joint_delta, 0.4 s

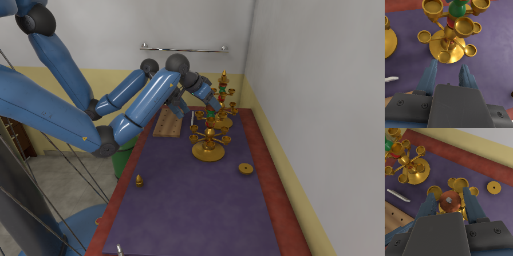R joints -20 32 102 0 -91 -1, 668 4 244, 63 24 -74, 36 -93 1, 52. L joints -8 12 120 20 -93 -22, 568 75 178, 53 -41 -74, -61 -79 0, 44. Torso joints 645. Base. Camera 430 -691 596, 19 82 -54, 98 -21 2

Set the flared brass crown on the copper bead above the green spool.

R512490562505447496520 L499500500499500500500 B500500500
